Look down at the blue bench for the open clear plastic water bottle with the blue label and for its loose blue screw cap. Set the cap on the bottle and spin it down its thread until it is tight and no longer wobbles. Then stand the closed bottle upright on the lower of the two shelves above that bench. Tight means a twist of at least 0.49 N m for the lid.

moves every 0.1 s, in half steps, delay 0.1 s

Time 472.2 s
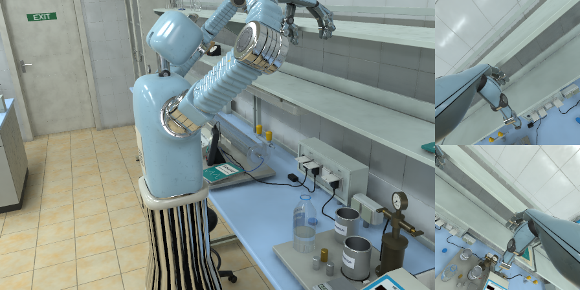C522 R562536545500600500594500534108t516523626i525655627m507655627r489656622l472656603e523532469 L561553649500600500406500466108t516477626i525345627m507345627r489344622l472344603e476555669

hold
R500506500e513512505 L500506500e506512500
R500520500e531538513 L500520500e518536498
R500536500e540560519 L500536500e525558496
R502546501e539566521 L502546501e525566496
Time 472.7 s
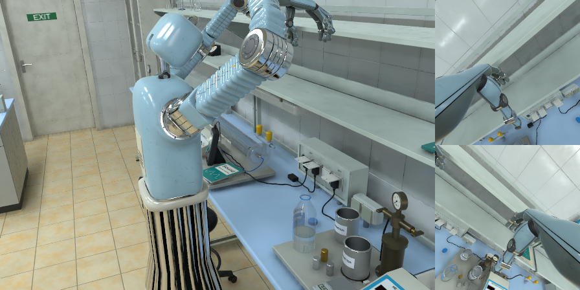C522 R562540545500600500594500534108t516523626i525655627m507655627r489656622l472656603e528540471 L561558649500600500406500466108t516477626i525345627m507345627r489344622l472344603e479562669

R502544501e534562518 L500544500e523564495
R498536499e529556521 L498536499e524556494
R496522499e524542521 L498522499e522542491
Re517520517 Le517520493
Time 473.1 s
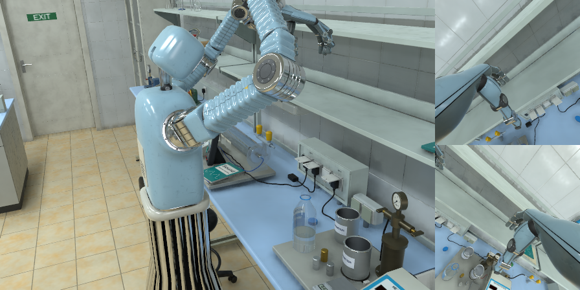C522 R562548545500600501594500534108t516523626i525655627m507655627r489656622l472656603e534552475 L561566649500600500406500466108t516477626i525345627m507345627r489344622l472344603e484574668

hold
hold
hold
hold
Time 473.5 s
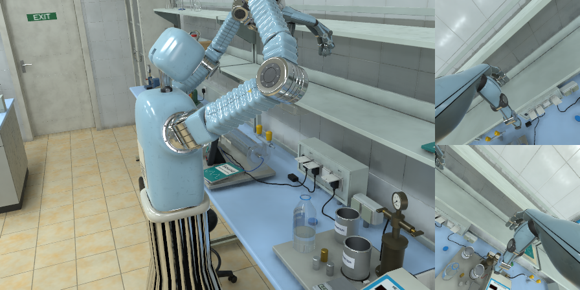C522 R562548545500600500594500534108t516523626i525655627m507655627r489656622l472656603e535552476 L561565649500600500406500466108t516477626i525345627m507345627r489344622l472344603e485575667

R516538504504498501500e489516471 L501542485500498500500t500493501i500511500m500511500r500511500l500506503e478510513
R531578507509498503500e487536448 L501586473500494500500t500491502i500512500m500512500r500512500l500509503e460516522
R537592505513498505500e487548447 L501604467t500489500i500512500m500512500r500512500l500512502e469530521
R533590503513498505500 L503602463500498500500t500489500i500512500m500512500r500512500l500512500e486538514
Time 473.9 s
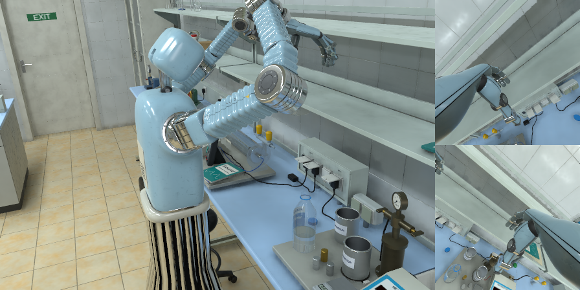C522 R567561547498600506593500536108t516523626i525655627m507655627r489656622l472656603e533559468 L561580644500600501407500463095t516468628i525357627m506357627r489356622l472355607e480579671

R531590503515498505500 L504600465t500489500i500512500m500512500r500512500l500511499e497544509
R529590502515498505500e481550453 L505598468i500512500m500512500r500512500l500510499
R526590499517500506500 L506598466497502501500i500505500m500505500r500505500l500504499
R523590495519500507500 L508600465497504501500t500495499i500504500m500504500r500504500l500503500
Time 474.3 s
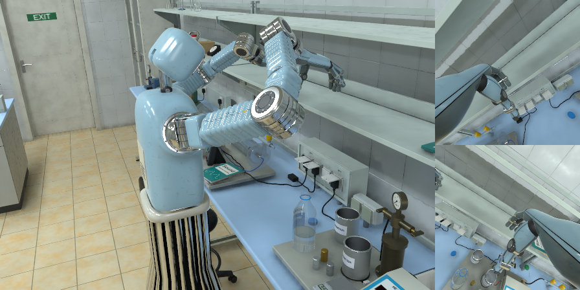C522 R574581548493598516593500537108t516523626i525655627m507655627r489656622l472656603e529569458 L563602637500600500407500463072t516459628i525371627m506371627r489370622l473368606e480589673

R520590492519498507500 L508600467500506500500t500494500
R517590493521498507500 L510598467500508500500t500500499m500501500
R515590493521500507500 L511598470500508500500t500496500i500505500m500503500
R512592491522500510500 L513600471500508500500t500496500i500501500m500501500e505568491
